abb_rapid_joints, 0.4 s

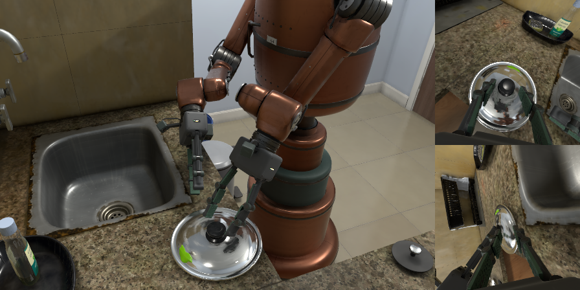R joints 42 -9 -49 79 36 -48 66, 540 363 922, 22 83 -52, 7 -54 -84, 31. L joints 26 -11 41 121 -13 -93 159, 523 497 927, 60 24 -77, 36 -93 -1, 62. Torso joints 455. Camera 739 1036 1540, -29 -76 -58, -94 35 1
T_ROB_R: MoveAbsJ [41.6,-8.8,-48.9,78.9,36.4,-48.2,66.1], vmax, fine, tool0;
T_ROB_R: g_MoveTo 30.8;
T_ROB_L: MoveAbsJ [26.5,-11.5,41.4,121.4,-12.6,-92.6,159.1], vmax, fine, tool0;
T_ROB_L: g_MoveTo 62.4;
Set_torso [454.9];

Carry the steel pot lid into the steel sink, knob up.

T_ROB_R: MoveAbsJ [42.4,-10.2,-49.0,75.7,36.6,-46.5,65.5], vmax, fine, tool0;
T_ROB_L: MoveAbsJ [26.4,-11.2,42.2,118.3,-11.6,-89.4,159.3], vmax, fine, tool0;
T_ROB_L: g_MoveTo 57.6;
